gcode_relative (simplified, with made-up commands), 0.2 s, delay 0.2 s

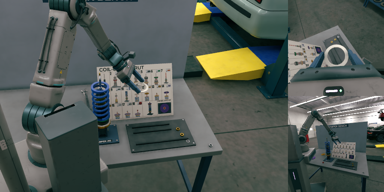R 163 -484 298, -53 -47 -71, -66 75 0, 78. Base. Camera -647 177 1053, 60 -51 -62, -61 -79 6

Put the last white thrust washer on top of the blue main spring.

G91 G1 X13.1 Y31.5 Z31.9 A0.0 B0.0 C0.0 S75.5
